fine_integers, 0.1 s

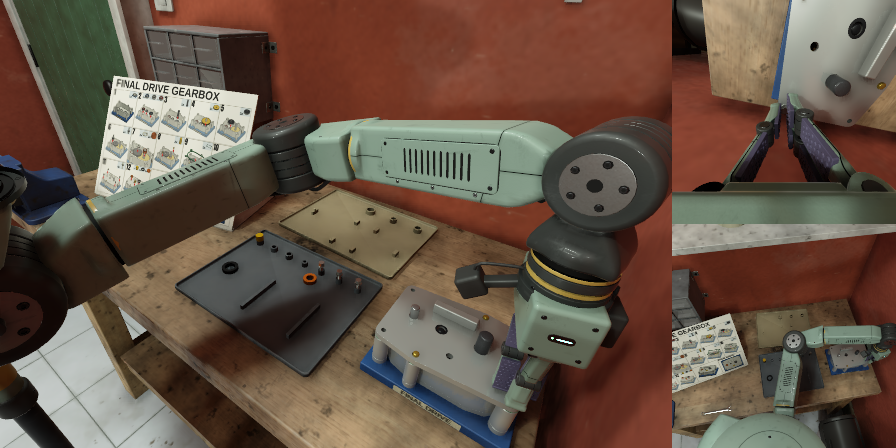R 690 -279 96, 2 -5 -100, 76 65 -2, 6. Base. Camera 410 -372 432, 40 74 -54, 89 -46 4
68972,-27872,9601,12968,28194,-569,649,0,0,0

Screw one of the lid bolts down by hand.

69034,-27747,9601,12926,28168,-496,1740,-6,-2,-1
